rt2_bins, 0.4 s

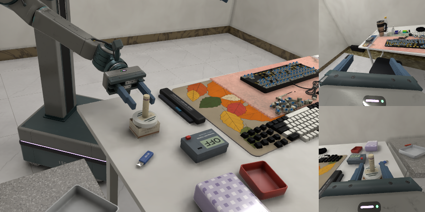R 530 -640 835, 74 -64 -21, -65 -76 0, 48. L 696 246 974, 93 -23 -29, -32 -90 -29, 110. Camera 706 -1291 1241, -16 84 -52, 97 24 8

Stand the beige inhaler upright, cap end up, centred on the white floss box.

0 99 153 162 128 128 128 144 128 128 128 128 128 128 0
